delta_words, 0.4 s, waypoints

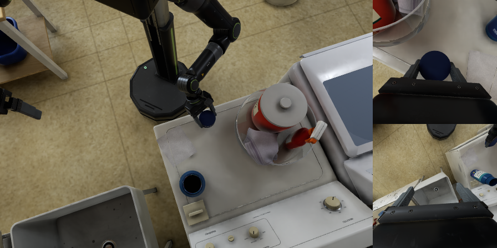R -409 506 153, 0 100 0, 100 0 -5, 110. L 76 996 270, 40 80 -45, -75 0 -66, 71. Camera 1049, -2 97 24, 100 2 0

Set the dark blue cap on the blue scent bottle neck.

R away 1 ccw 47 L left 5 up 92 near 18 tipaway 0 close 10
